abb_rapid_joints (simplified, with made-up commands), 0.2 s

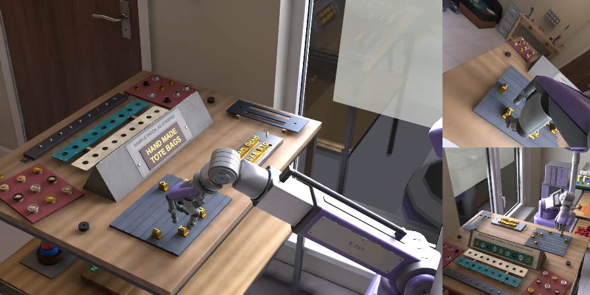R joints -33 123 96 -19 -91 27, 569 276 51, 0 0 -100, 100 0 0, 11, tips 15 26 122, 15 69 123, 7 37 86, -8 31 79, -18 32 70. Torso joints 289. Base. Camera -86 1203 1021, 42 -72 -55, -86 -51 1
MoveAbsJ [-32.6,122.9,96.4,-19.0,-90.7,27.0], v10, fine, tool0;
g_MoveTo 11.3;
Set_thumb [15.2,26.3,122.0];
Set_index [15.1,68.6,123.0];
Set_middle [6.7,36.6,86.2];
Set_ring [-8.5,31.2,78.7];
Set_little [-18.1,32.2,70.2];
Set_torso [289.4];
Set_base [0.0,0.0,0.0];

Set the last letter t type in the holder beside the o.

MoveAbsJ [-32.7,122.3,92.4,-19.0,-90.1,27.3], v80, fine, tool0;
g_MoveTo 10.6;
Set_thumb [15.2,27.2,122.0];
Set_index [15.1,67.2,123.2];
Set_middle [6.7,36.7,86.4];
Set_ring [-9.2,31.6,77.4];
Set_little [-17.9,32.1,71.1];
Set_base [0.1,0.0,0.0];
